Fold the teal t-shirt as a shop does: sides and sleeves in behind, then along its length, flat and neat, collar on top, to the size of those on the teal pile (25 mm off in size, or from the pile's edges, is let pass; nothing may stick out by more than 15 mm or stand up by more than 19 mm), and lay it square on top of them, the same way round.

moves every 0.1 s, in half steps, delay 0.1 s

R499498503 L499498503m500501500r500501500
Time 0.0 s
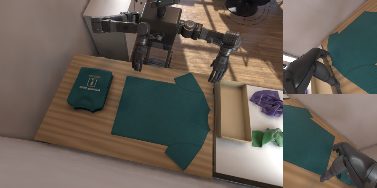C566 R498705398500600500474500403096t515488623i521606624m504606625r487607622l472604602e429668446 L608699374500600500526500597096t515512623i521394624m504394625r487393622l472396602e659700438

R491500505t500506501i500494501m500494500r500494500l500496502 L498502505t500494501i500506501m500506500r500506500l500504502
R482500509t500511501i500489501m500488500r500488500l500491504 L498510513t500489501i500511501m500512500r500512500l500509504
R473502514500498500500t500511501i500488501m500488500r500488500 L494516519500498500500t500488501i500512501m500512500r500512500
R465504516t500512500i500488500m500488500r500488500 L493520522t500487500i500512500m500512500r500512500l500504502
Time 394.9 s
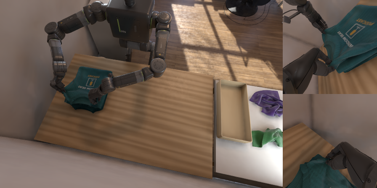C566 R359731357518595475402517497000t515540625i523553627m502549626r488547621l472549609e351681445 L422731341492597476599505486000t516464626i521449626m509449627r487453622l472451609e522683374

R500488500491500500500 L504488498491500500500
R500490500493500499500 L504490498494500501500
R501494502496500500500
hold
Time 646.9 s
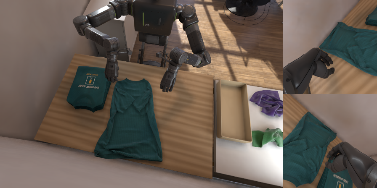C566 R458706368500600507487507401012t515533624i521560625m504560625r487561622l472563609e403669442 L533706353503600507542493590012t515467624i521440625m504440625r487439622l472437609e599701401

hold
hold
hold
hold
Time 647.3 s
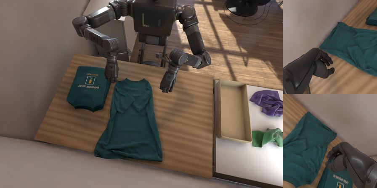C566 R458705368500600507487507401012t515533624i521560625m504560625r487561622l472563609e403668442 L533705353503600506543493590012t515467624i521440625m504440625r487439622l472437609e599701401

hold
hold
R500506513t500499500i500501500m500502500r500502500l500502500 L493504517t500501500i500499500m500498500r500499500l500499500
R501514524t500493500i500507500m500507500r500507500l500507500 L484510533498502501500t500507500i500493500m500493500r500493500l500494500
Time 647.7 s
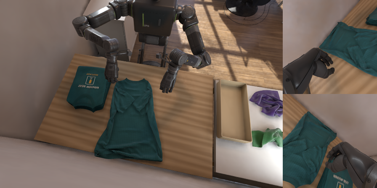C566 R458706369500600507487507401012t515533624i521560625m504561625r487561622l472563609e402669443 L533706354503600507542493590012t515467624i521440625m504440625r487439622l472436609e599702401

R501522531498500501500t500487500i500512500m500512500r501510500l500510500 L478514543498504501500t500512500i500488500m500487500r500490500l500489500
R500524534497502499500t501486500i500514500m500514500r501510500l500511500 L476518544498504501500t500514500i500486500m500486500r501490500l500487500
R500528534497502499500r500510500l500510500 L475522547r500490500l501490500
R501532536t500495500 L474528550498504501500
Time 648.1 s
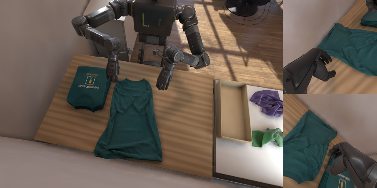C566 R458711374501600506486506401038t515520624i521573625m504574625r488571622l472574610e400671446 L528710362503600505545494589038t515479624i521427625m503426625r488428622l472424609e598705402

R502536538498500501500 L472530553498506501500
R502540538 L472534553
R502542538498502501500 L472538553498504501500
R501544536496502500500 L471542552498506501500
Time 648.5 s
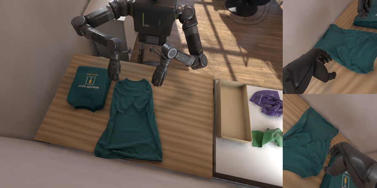C566 R458720382500600505486505401044t515517624i521576625m504576625r487577622l472579610e397674450 L522717373502600504547495588044t515482624i521424625m503424625r487423622l473421609e597711405

R500546534 L473546548498506501500
R499550532 L475548547498504501500
R499550528498502501500 L474550545496504502500
R500550525 L476550540497506504500
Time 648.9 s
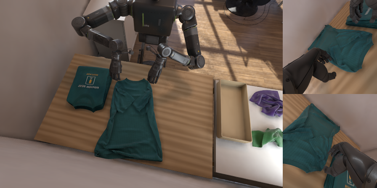C566 R457730389500600502485502401044t515517624i521576625m504576625r487577622l472579610e394680455 L516727383502600502550497586044t515482624i521424625m503424625r487423622l473421609e596718409

R499550523497500499500 L478552536498506501500
R499548519496500500500 L481552533498504501500
R498550517 L482552530498504501500
R498546513 L486550525498504501500
